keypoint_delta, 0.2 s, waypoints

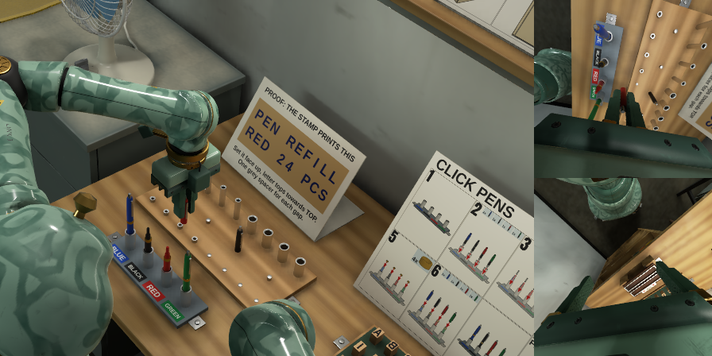R 79 916 511, 0 100 0, -21 0 98, 110. L -41 1003 990, 0 100 1, 75 0 66, 11. Base. Camera 1159, 7 68 73, 99 -10 0

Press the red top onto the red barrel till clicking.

R500500500500499500500499500 L485493464490499490507499505 B500500500
